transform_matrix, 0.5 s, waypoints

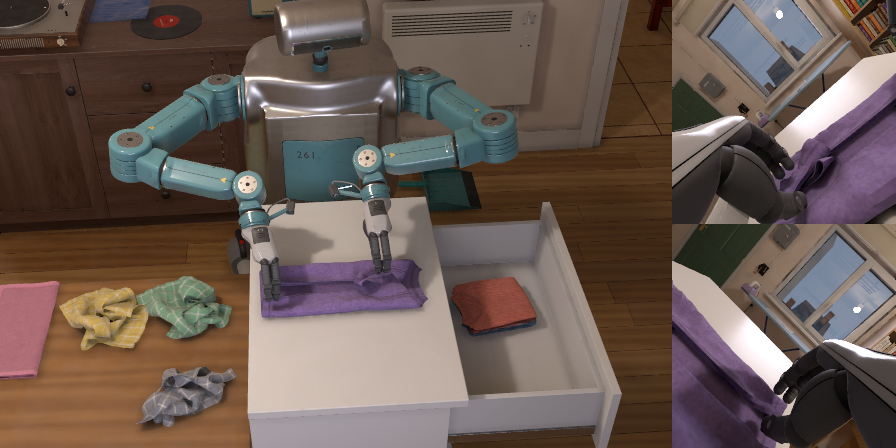R 596 -125 244, 39 5 -92, 91 14 40, 27, tips 15 26 124, 21 68 126, 4 68 125. L 542 103 257, 39 5 -92, -91 -11 -39, 27, tips 15 -26 124, 21 -68 125, 4 -68 125. Base. Camera 1986 -29 1600, -76 2 -65, 5 100 -2
right matrix: -0.150 0.908 0.392 0.596 0.989 0.140 0.054 -0.125 -0.006 0.395 -0.919 0.244; gripper: 0.027; thumb: 0.015 0.026 0.124; index: 0.021 0.068 0.126; middle: 0.004 0.068 0.125
left matrix: 0.125 -0.912 0.391 0.542 -0.992 -0.114 0.052 0.103 -0.002 -0.395 -0.919 0.257; gripper: 0.027; thumb: 0.015 -0.026 0.124; index: 0.021 -0.068 0.125; middle: 0.004 -0.068 0.125
base: 0.000 0.000 0.000

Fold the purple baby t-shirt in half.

right matrix: -0.278 0.943 0.185 0.569 0.961 0.273 0.052 -0.125 -0.001 0.192 -0.981 0.248; thumb: 0.015 0.026 0.125; index: 0.021 0.067 0.126; middle: 0.004 0.068 0.126
left matrix: -0.087 -0.978 0.190 0.514 -0.996 0.087 -0.012 0.097 -0.005 -0.191 -0.982 0.261; gripper: 0.026; thumb: 0.015 -0.027 0.124
